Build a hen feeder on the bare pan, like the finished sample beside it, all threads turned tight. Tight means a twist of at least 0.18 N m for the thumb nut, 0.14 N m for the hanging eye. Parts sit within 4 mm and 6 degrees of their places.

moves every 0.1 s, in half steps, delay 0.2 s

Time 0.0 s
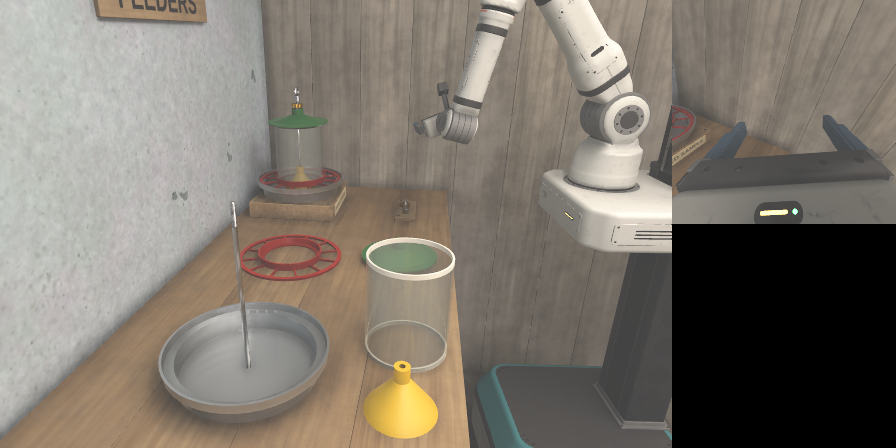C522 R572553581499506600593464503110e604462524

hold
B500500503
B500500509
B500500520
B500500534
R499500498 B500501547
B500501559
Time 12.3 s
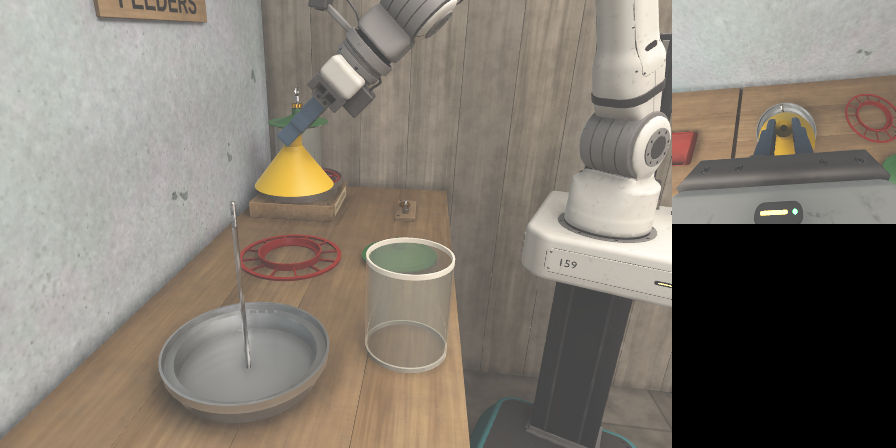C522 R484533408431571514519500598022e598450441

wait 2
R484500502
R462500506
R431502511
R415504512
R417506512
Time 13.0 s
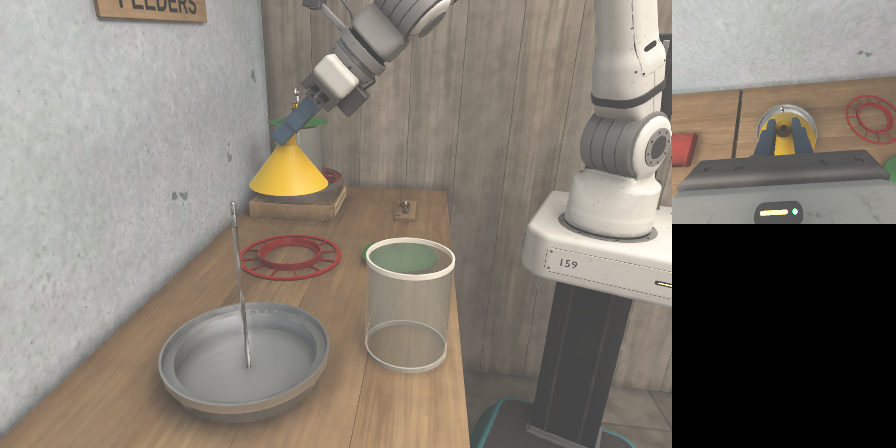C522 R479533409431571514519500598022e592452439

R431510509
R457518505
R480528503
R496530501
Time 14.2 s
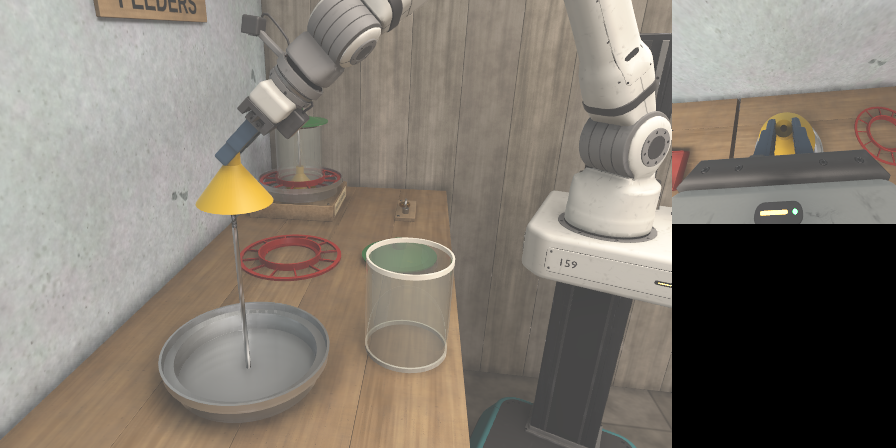C522 R462540411430570513519501598022e580458436

R488508496500500500500
R483510494500500494500
hold
hold
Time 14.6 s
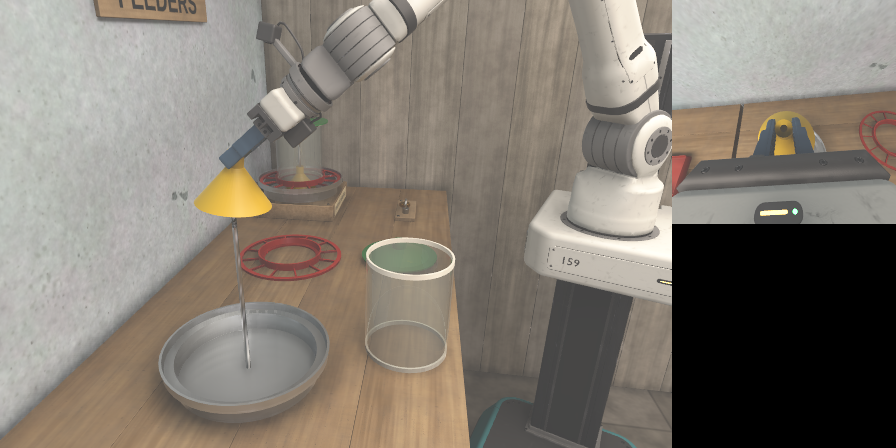C522 R463545411426566513519502598022e578459435

hold
hold
R501500502502500499500
R501496502
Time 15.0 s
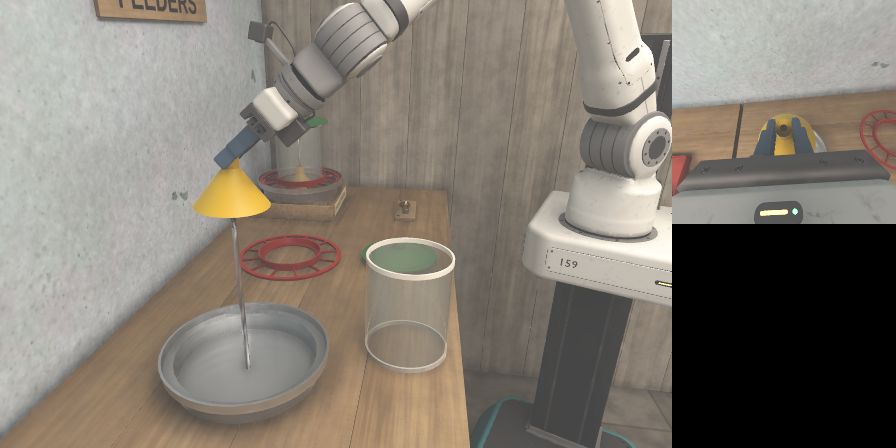C522 R461541410426566513519503598022e579458436

R496500500501500497500
R497502499503500497500
R498500501503500497500
R497504499
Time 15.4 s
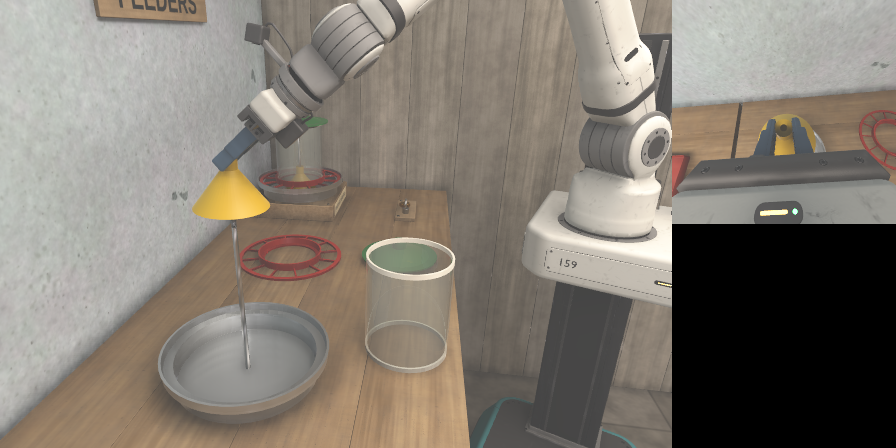C522 R461541410427567514520501598021e579459436

R497508499
R500510500
R500510500
R498510501
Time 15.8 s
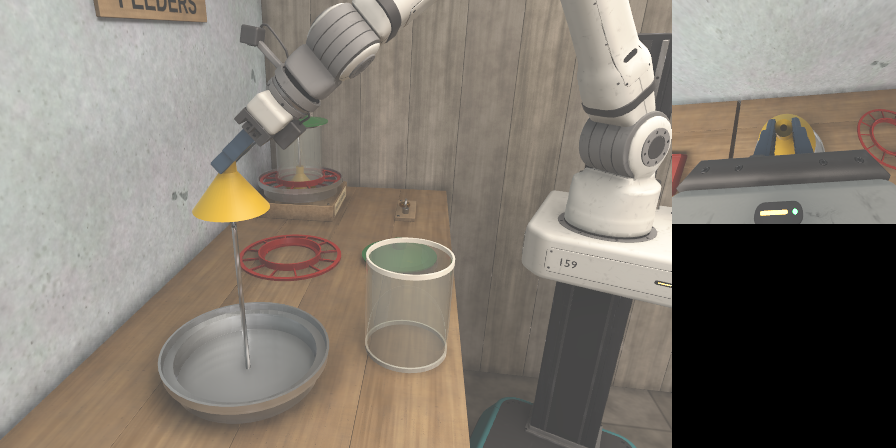C522 R460542410428568514519500598021e578459435

R500510500
R500506500
hold
hold
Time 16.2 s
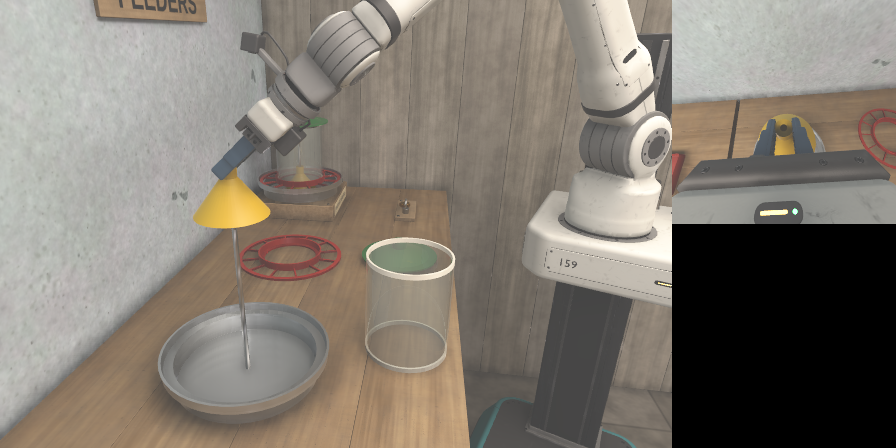C522 R460544410428568514519500598021e577460435

R500518500
R500540500
R500566500
R500580500499500498500
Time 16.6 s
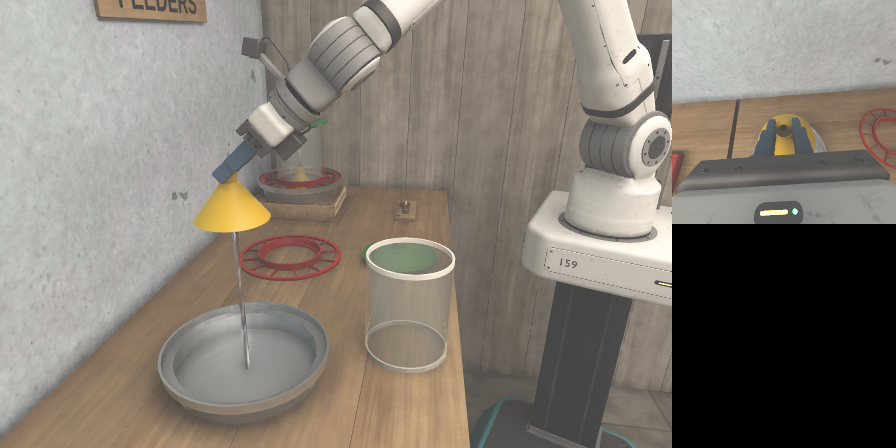C522 R460547410428568514519500598021e577460435

R500588500
R502588499
R502588499
R502588499
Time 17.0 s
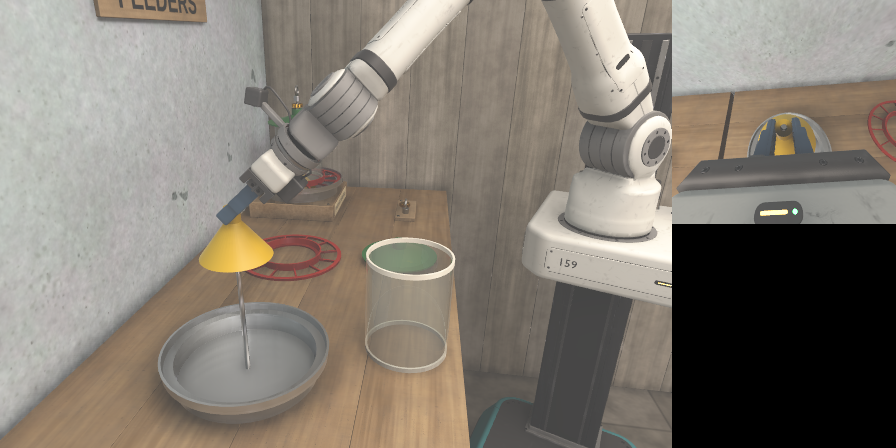C522 R460563410428568514519500598021e570465432

R502590499
R502590499
R503588501
R503588501499500498500
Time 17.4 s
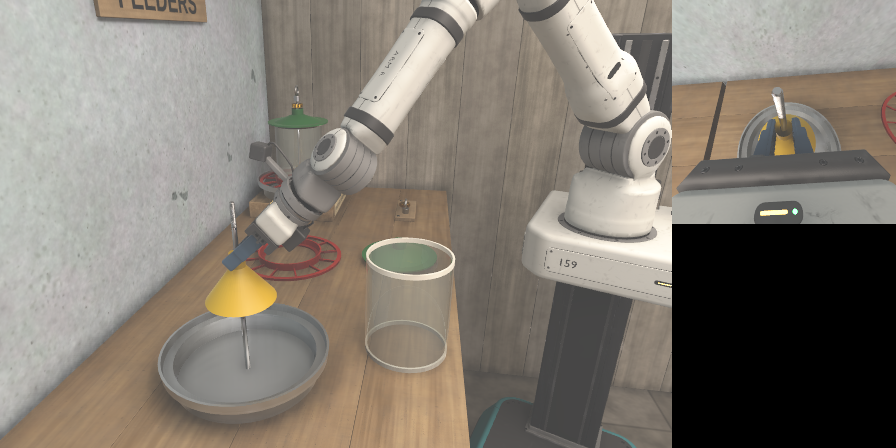C522 R460581410428568514519500598021e562473429

R503588501
R502586499
R502580499
R503570501
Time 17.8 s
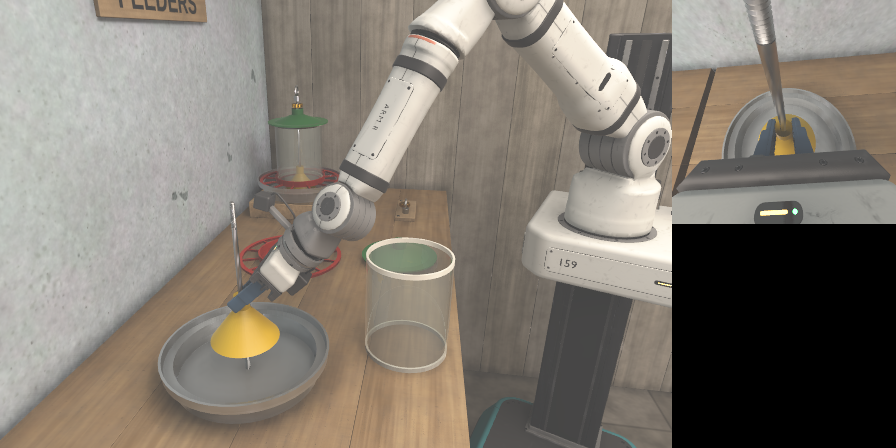C522 R460599410428568514519500598021e554483425

R503552501
R503536501
R502518499
hold
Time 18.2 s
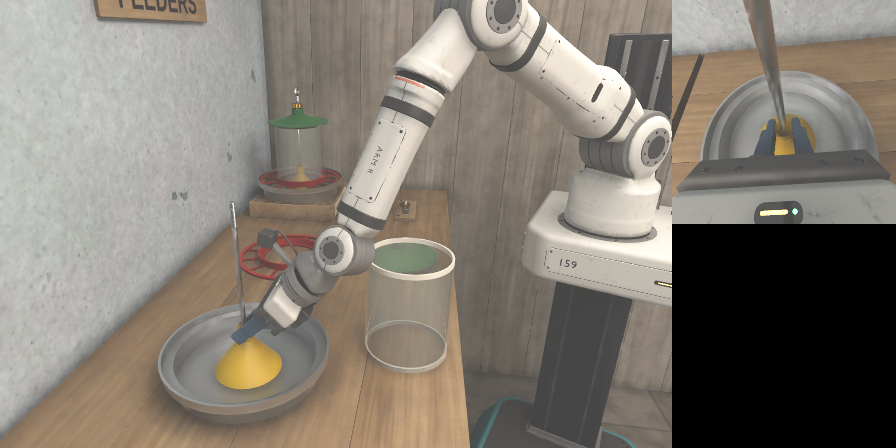C522 R460612410428568514519500598022e548492423

hold
R502508499501500497516
hold
hold
R500506500
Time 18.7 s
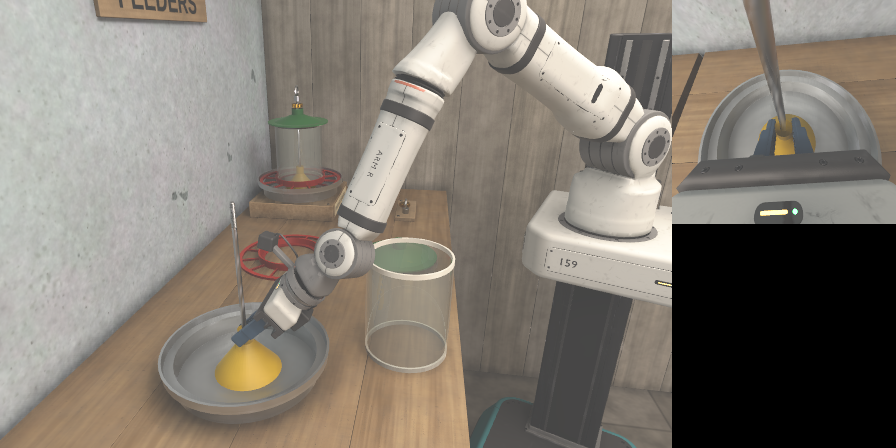C522 R460612410428568514519500598022e547493422

hold
hold
hold
hold
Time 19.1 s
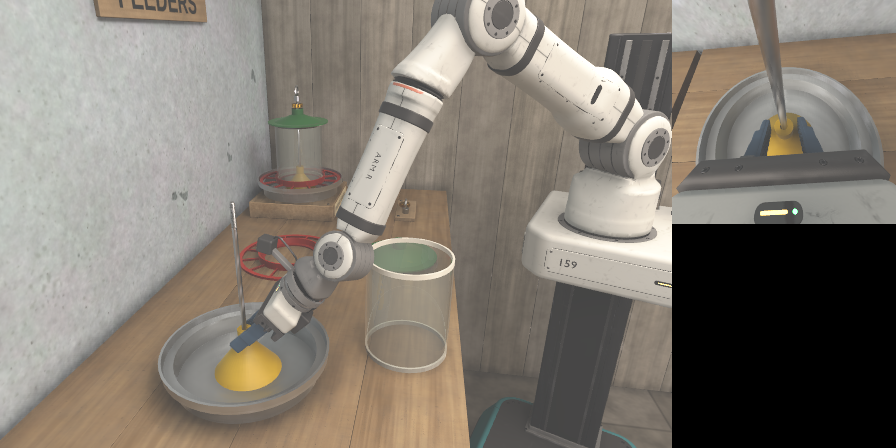C522 R461613410428568514519500598037e547494422

hold
R516486498
R533470496
R548454497500502500500
R552452508499504498494
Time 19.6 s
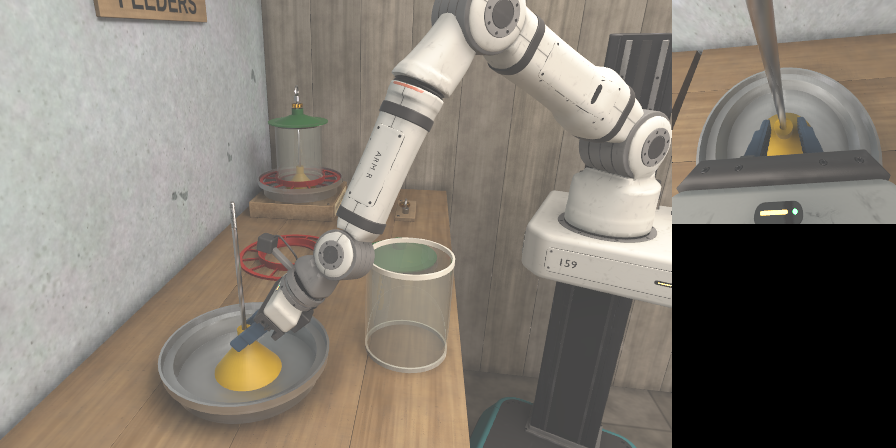C522 R462612410428568514519500598037e549491422

R538466539499508496500
R519484574499514496500
R504500603498518494500
R498504616497520493500
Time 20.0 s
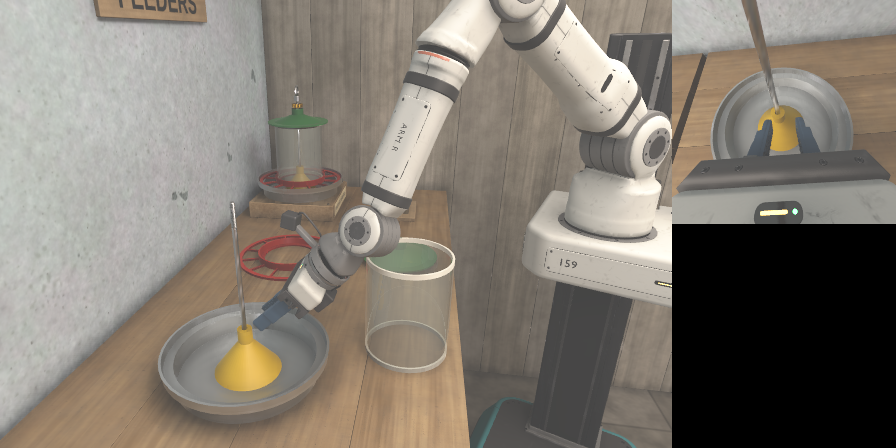C522 R471604412429569516522500598032e555483424

R497506623497520493500
R497506623498522494500
R496506621498522494500
R496504621497522493500
